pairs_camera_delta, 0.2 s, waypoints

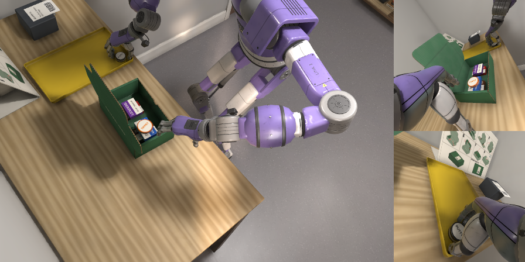R -302 -299 1488, -13 49 86, -99 -9 -10, 52, tips 15 14 124, 21 81 125, 4 80 125, -12 82 121. L -56 15 1195, -28 41 87, 89 46 7, 96, tips 15 13 123, 21 -102 125, 4 -107 125, -13 -107 122. Base. Camera 1201, 13 -49 -87

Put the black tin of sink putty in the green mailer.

R: position x=+0 y=+0 z=+0 rotation rx=+0.0 ry=-0.1 rz=+0.0 grip=-12 thumb thumb_x=+0 thumb_y=+8 thumb_z=+0 index index_x=+0 index_y=-8 index_z=+0 middle middle_x=+0 middle_y=-9 middle_z=+0 ring ring_x=+0 ring_y=-8 ring_z=+0 | L: position x=+0 y=+0 z=+0 thumb thumb_x=+0 thumb_y=+0 thumb_z=+0 index index_x=+0 index_y=-4 index_z=-1 middle middle_x=+0 middle_y=+1 middle_z=+0 ring ring_x=+0 ring_y=+0 ring_z=+0 | base forward=+0 left=+0 turn_left=+0.0
